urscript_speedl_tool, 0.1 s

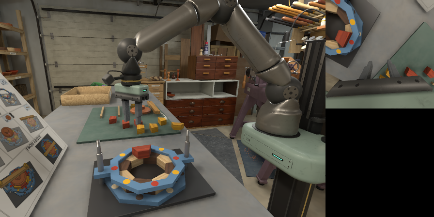R -102 195 558, 0 100 1, -84 0 54, 42. Base. Camera 293, 0 27 96, 100 -1 0

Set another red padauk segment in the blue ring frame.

speedl(in_tool([-0.200, 0.186, 0.016, -0.02, 0.02, -1.39]), a=5)
rq_move(158)
set_base([0.000, 0.000, 0.00])
